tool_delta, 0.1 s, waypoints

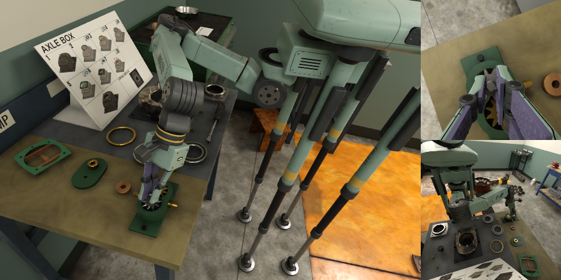R -92 493 343, -25 91 -34, -81 0 59, 11. Base. Camera 573, 7 67 74, 100 -10 0

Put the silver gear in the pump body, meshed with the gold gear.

R498500503500501502489 B500500500
